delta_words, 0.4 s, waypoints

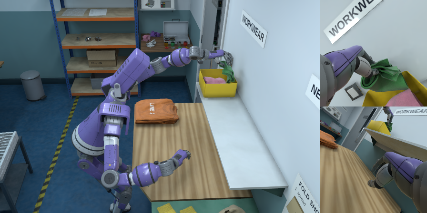R 143 1189 1202, 34 82 46, 49 -57 66, 28, tips 15 25 125, 21 69 125, 4 68 125, -13 69 122. L 429 776 1639, 68 74 4, -74 68 -3, 1, tips 18 -38 124, 22 -56 127, 9 -53 127, -12 -78 122. Base. Camera 2141, 0 56 83, 100 -1 0

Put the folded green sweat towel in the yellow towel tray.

R down 1 open 1t500500500m500501500r500500500 L left 9 down 10 tipleft 3 close 1t503461477i497530486m496514492r500500500 B499500500
